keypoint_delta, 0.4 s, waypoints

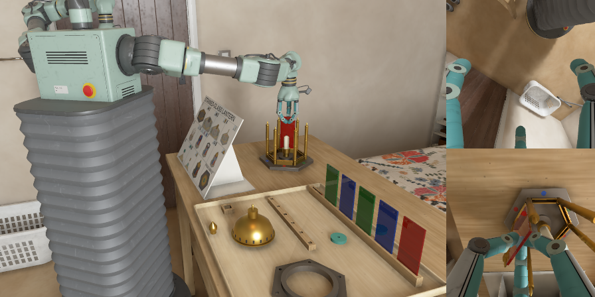R 255 430 1440, 0 100 3, -25 3 -97, 1, tips 0 -11 146, 6 4 146, -7 5 145. L -492 167 1590, 0 100 0, -11 0 -99, 142, tips 0 82 147, 71 -41 147, -71 -41 147. Base. Camera 1371, -1 35 93, 100 4 0

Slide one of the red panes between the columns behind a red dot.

R501500498498500496500500504t501512493i491491494m508493494 L500500500 B500500500
